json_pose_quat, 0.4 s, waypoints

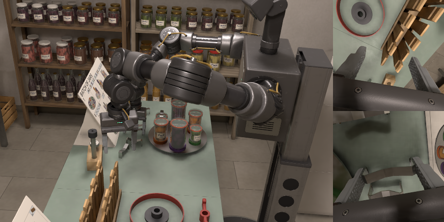R 584 -133 22, 1 0 -100, 100 7 1, 82. L 500 390 301, 0 0 -100, 92 39 0, 77. Base. Camera 223 1322 993, 12 -86 -50, -99 -16 4
{"right": {"position": [0.584, -0.133, 0.022], "rotation": [0.001, 0.681, 0.732, 0.003], "gripper": 0.082}, "left": {"position": [0.500, 0.390, 0.301], "rotation": [0.001, -0.554, -0.832, -0.001], "gripper": 0.077}, "base": [0.000, 0.000, 0.000]}

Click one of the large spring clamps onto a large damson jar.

{"right": {"position": [0.576, -0.131, 0.049], "rotation": [0.002, 0.702, 0.713, 0.001], "gripper": 0.073}}
